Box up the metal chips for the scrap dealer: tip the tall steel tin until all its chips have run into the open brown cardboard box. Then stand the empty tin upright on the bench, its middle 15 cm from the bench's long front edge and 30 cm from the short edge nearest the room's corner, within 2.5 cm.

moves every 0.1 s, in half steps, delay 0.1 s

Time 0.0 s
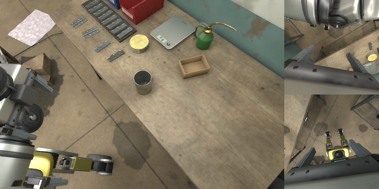C564 R453594233500600500490500400110e427554167 L432596286500600500510500600110e389563339

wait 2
L504502499497500500500
L509504498494498499500
L516506497492496499500e520510515
L522508495489496499500e529516523
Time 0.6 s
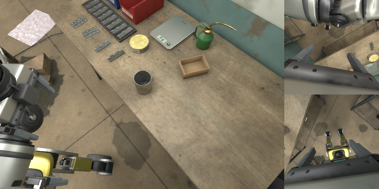C564 R453594233500600500490500400110e427554167 L434596285501600497509503600110e389563340

L527512496484494500500e533520525
L533514494482492499500e534526529
L537516491477490500500e540534534
L541516490474486500500e544542536
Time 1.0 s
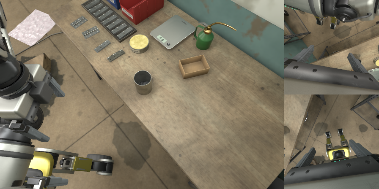C564 R453594233500600500490500400110e427554167 L440599284501599485504515599110e396568345

L545518489470482501500e546552538
L550520488466480502500e544560539
L554522488463478504500e542570540
L555522489459474507500e540578537
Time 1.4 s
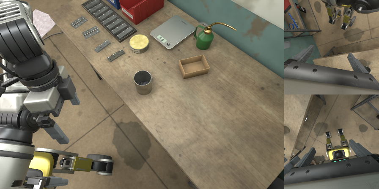C564 R453594233500600500490500400110e427554167 L450603282503593463490538592110e406578353

L557524491456470509500e533590535
L560524495454464513500e527596530
L562526501453460515500e513602526
L563528508453458517500e503606520
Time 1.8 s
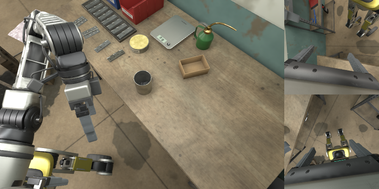C564 R453594233500600500490500400110e427554167 L463608280508576436466563570110e413597361

L562530517452456520500
L562534527451450522500
L560538537450448524500e460608501
L556544547452448526500e453604492
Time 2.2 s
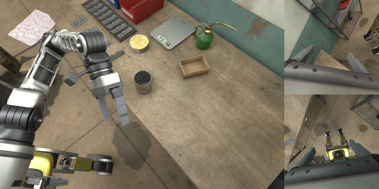C564 R453594233500600500490500400110e427554167 L477615284525551417437573526110e411620364

L552550561453446527500e438596486
L543556570454444526500e428588478
L535562579457442527500e421576471
L525564585460442524500e420564464
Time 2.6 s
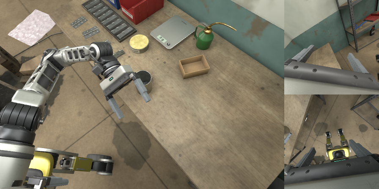C564 R453594233500600500490500400110e427554167 L487627298551528419424558472110e399641361

L513568590463444524500e415550461
L500570592465446523500e415538458
L488570594469448522500
L478566592474450518500
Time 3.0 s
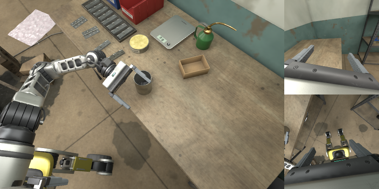C564 R453594233500600500490500400110e427554167 L489642318577520439436531429110e380653352

L470562588478452517500
L464556583481454515500
L459550574483460514500
L457544565486464511500
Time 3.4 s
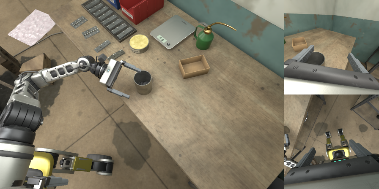C564 R453594233500600500490500400110e427554167 L482655337591522466463511408110e364656342

L459536558489468509500
L462528548492474506500
L469522538494480505500
L476518527497484505500
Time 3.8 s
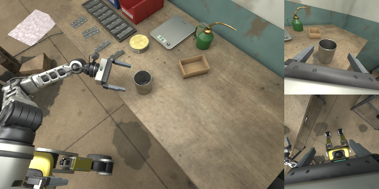C564 R453594233500600500490500400110e427554167 L473662349595526485484502401110e354655334

L484510518498490504500
L492504506498496501500
L498502501
hold
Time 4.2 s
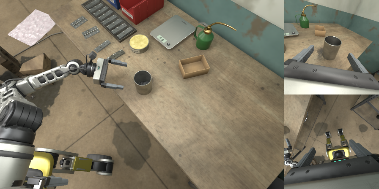C564 R453594233500600500490500400110e427554167 L471664352596528490490500400110e351654331

hold
L520514497e519518505
L542530495e539544504
L556536493e552550507
L561536492e552536517
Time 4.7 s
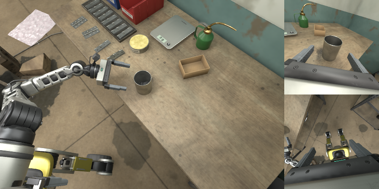C564 R453594233500600500490500400110e427554167 L475667351596527490490500401110e355659332

L558534492
L553530493
L547524495
L540518496
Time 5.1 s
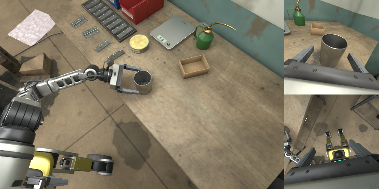C564 R453594233500600500490500400110e427554167 L488674350596527490490500401110e366665336

L530512496
L522508498
L510504500
hold
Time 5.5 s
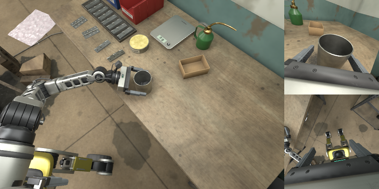C564 R453594233500600500490500400110e427554167 L495677349596527490490500401110e372666339

L500500500
L500500500503500500460
L500500500502500499460
L500500500500500500460
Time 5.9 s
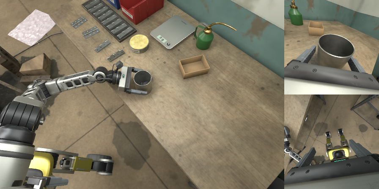C564 R453594233500600500490500400110e427554167 L495677349596528491490501401084e372666339

L500500500498500501490
L500500500500500500490
L500500500500500500490
hold
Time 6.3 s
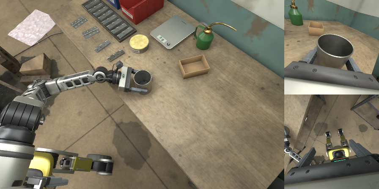C564 R453594233500600500490500400110e427554167 L495677349596527491490501400079e372666339

hold
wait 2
L506470501
L516438500500502500500
L536424500500506500500
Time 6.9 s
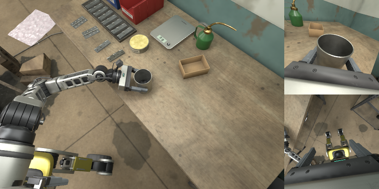C564 R453594233500600500490500400110e427554167 L496673349596528490490500401079e372666340

L557426501499508498500
L577440503494510499500
L585458504487510503500
L584472502478506505500
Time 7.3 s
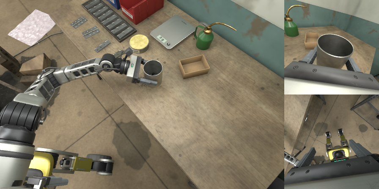C564 R453594233500600500490500400110e427554167 L510659349595528483483497401079e385660349

L577482503469500507500
L569490503465498507500
L562494504465498507500
L558498505466498509500
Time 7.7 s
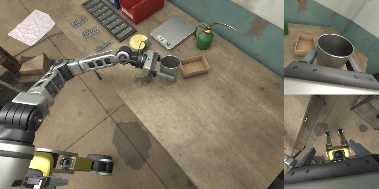C564 R453594233500600500490500400110e427554167 L526656350593528476483474405080e402654355

L557500503465496510500
L554502503465496510500
L550506501466496509500
L550506501468496511500
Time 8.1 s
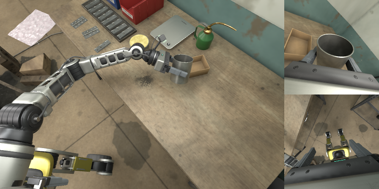C564 R453594233500600500490500400110e427554167 L538655351591528471488450415080e416651355

L548508500466494512500
L546510499466494512500
L544514498466494512500
L540512499470494511500
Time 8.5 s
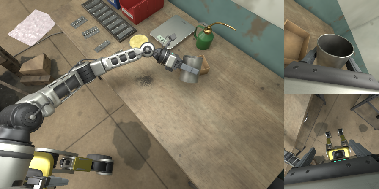C564 R453594233500600500490500400110e427554167 L548657351590528467496429429080e428652351

L532512498475494510500
L522512498481494508500
L516512500485496504500
hold
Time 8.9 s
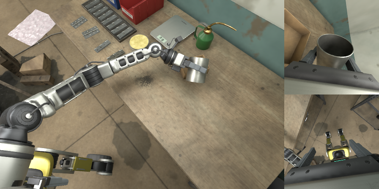C564 R453594233500600500490500400110e427554167 L554660351590528466504418443080e437652346

hold
hold
hold
hold
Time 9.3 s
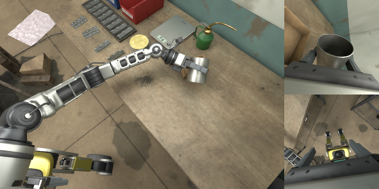C564 R453594233500600500490500400110e427554167 L555660351590527466504417444079e438652345

L501502502487494506500
L502504503473490511500
L504506505466490512500
L505506506464490513500
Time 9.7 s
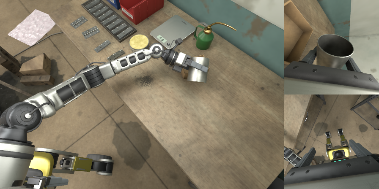C564 R453594233500600500490500400110e427554167 L555661352590528466511411456079e438652345

L505504506464490513500
L503502507466490512500
L505504509466490512500
L506502511464488513500
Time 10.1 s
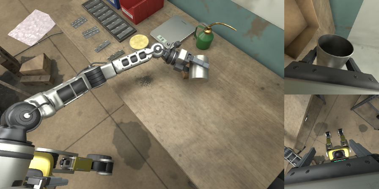C564 R453594233500600500490500400110e427554167 L556662353590527466522404482080e440651344

L504502512467488513500
L504500512469490512500
L503498510470492511500
L503500510472492510500
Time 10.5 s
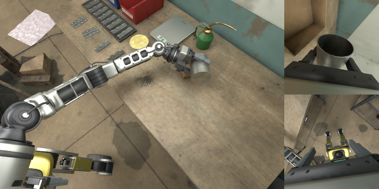C564 R453594233500600500490500400110e427554167 L558663356590528466532406508080e442649344

L503500510476492509500
L502500509479494509500
L501498507481494508500
L501498507482494507500
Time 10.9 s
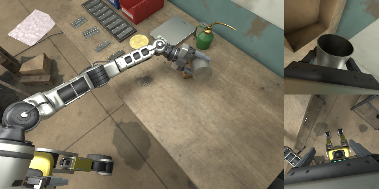C564 R453594233500600500490500400110e427554167 L558663358590528466538411526080e444647343

L502498509482494507500
L502498509482494507500
L501500507482494507500
L501498507484494505500
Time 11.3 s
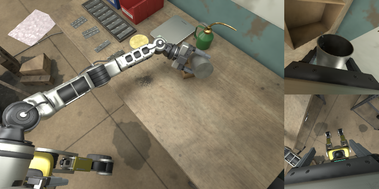C564 R453594233500600500490500400110e427554167 L558662359590528466540418540080e446646343

L501498507484496505500
L501498507482496507500
L501498507482494507500
L501498507484494505500
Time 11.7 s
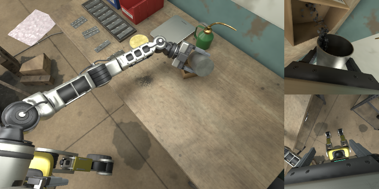C564 R453594233500600500490500400110e427554167 L559662361590528466542426552080e447644342

L499496508484494505500
L499496508482496507500
L499496508481494508500
L499496508481494508500
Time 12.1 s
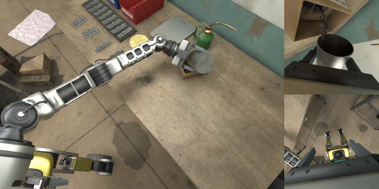C564 R453594233500600500490500400110e427554167 L558662363590527466543435562079e449643342

L498498510482494507500
L498498507484496505500
hold
hold
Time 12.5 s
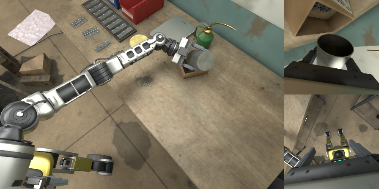C564 R453594233500600500490500400110e427554167 L558661364590527466544446572079e450641342

hold
hold
L501494494513504494500
L500488490527508489500
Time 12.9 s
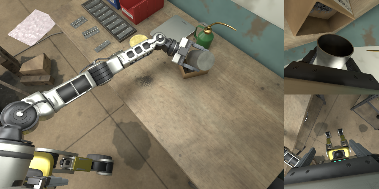C564 R453594233500600500490500400110e427554167 L558661364590527466544445571079e450641342

L499486486532510485500
L498486481532512485500
L498486478532512485500
L497488474533510484500
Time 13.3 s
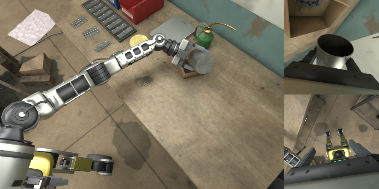C564 R453594233500600500490500400110e427554167 L558658361590526465542425552079e447644343

L497490471533510484500
L498490468533512487500
L497492464533512487500
L497494461532512485500e484518500
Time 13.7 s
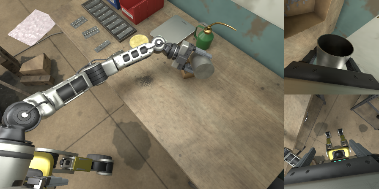C564 R453594233500600500490500400110e427554167 L558656354590525464536411528079e442647345

L497494461532512485500e488518497
L497494458533512484500
L497496454533510484500
L497496454532510485500
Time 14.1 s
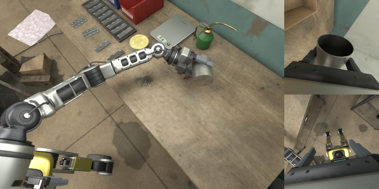C564 R453594233500600500490500400110e427554167 L557655345590523462526403502079e439650345

L495498453533512487500
L497498451533512487500
L498500450532512485500
L497502448532512485500
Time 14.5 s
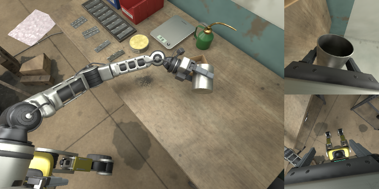C564 R453594233500600500490500400110e427554167 L556654335589523461514404476079e437652346

L494502448533512484500
L496502450534510485500
L497504448533510487500
L497504448532512485500
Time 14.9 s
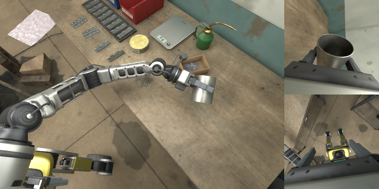C564 R453594233500600500490500400110e427554167 L555655324588523459501412452079e436654345

L496506450532512485500
L496508450532512485500
L496508450532512485500
L496512450534512485500
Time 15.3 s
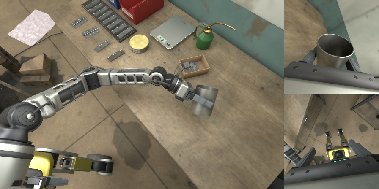C564 R453594233500600500490500400110e427554167 L554656313587523457486427433079e436655345

L497510454534510485500
L498512456532510485500
L496514457532512485500
L496516460533512487500
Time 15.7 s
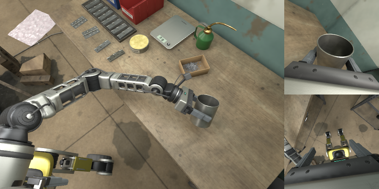C564 R453594233500600500490500400110e427554167 L554659303586524456473448419079e437656343

L497518461533510487500
L498520463532510485500
L498522466533512484500
L496524470533512484500
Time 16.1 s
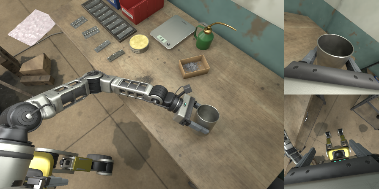C564 R453594233500600500490500400110e427554167 L553663294586526455462473411079e438657342

L496530473532512485500
L498534476531510488500
L499536483519506492500
L498536488507502497500
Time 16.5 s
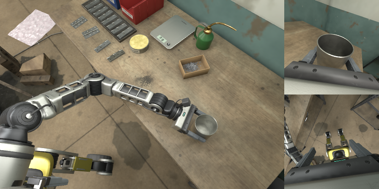C564 R453594233500600500490500400110e427554167 L553670288585527455453499412079e439658340

L498532494
L500526497
L500520500
L500514500
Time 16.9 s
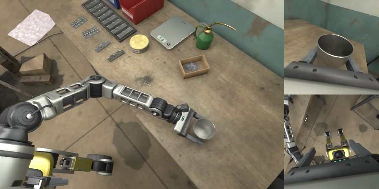C564 R453594233500600500490500400110e427554167 L553676287585527455453500412079e439660338

L500508500
hold
hold
L500504500500500500531
hold
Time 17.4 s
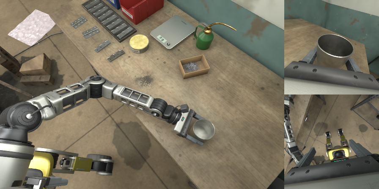C564 R453594233500600500490500400110e427554167 L553677287585527455453501412079e439661338

hold
hold
L497494502
L488478507
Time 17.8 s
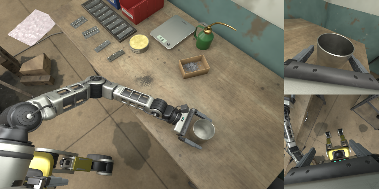C564 R453594233500600500490500400110e427554167 L553678287585528455453501412110e439661338

L474458513
L464442519
L459436522
L455436523
